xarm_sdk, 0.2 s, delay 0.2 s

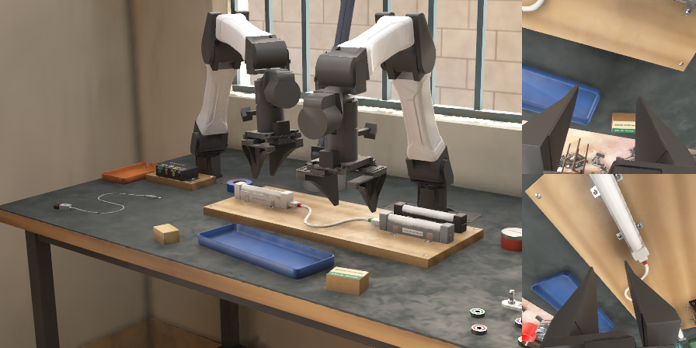R 273 14 901, 4 7 -100, -91 41 0, 39. L 396 297 906, 0 0 -100, 5 100 0, 75. Camera 1721 1017 1350, -79 -55 -25, -57 82 -3
right.set_servo_cartesian([272.7, 13.5, 900.8, -179.8, 4.8, -114.5])
right.set_gripper_position(442)
left.set_servo_cartesian([396.0, 296.9, 906.3, 179.9, -0.1, 177.3])
left.set_gripper_position(850)

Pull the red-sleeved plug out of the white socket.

right.set_servo_cartesian([251.7, 62.0, 889.7, -178.9, 6.0, -99.3])
right.set_gripper_position(408)
